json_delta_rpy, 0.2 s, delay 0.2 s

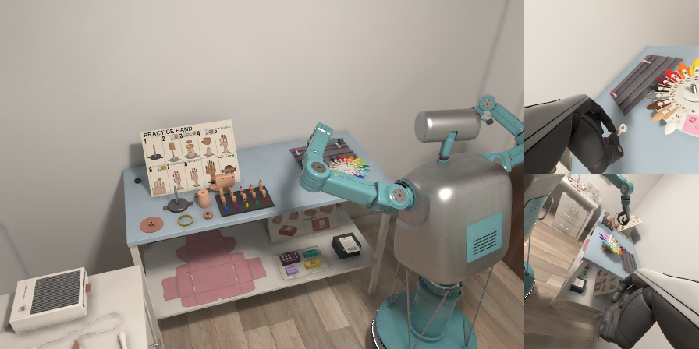R 398 -357 166, 0 0 -100, 55 84 0, 8, tips 18 31 106, 18 64 108, 7 43 74. L 595 284 150, 0 2 -100, -98 18 0, 0, tips 18 -35 106, 19 -54 108, 7 -44 69. Base. Camera -767 1185 1221, 74 -35 -58, -44 -90 -2

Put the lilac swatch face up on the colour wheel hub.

{"left": {"position": {"x": -22.8, "y": -34.3, "z": -9.3}, "rotation": {"roll": 0.7, "pitch": -0.2, "yaw": 15.0}, "grip": 0.01}}
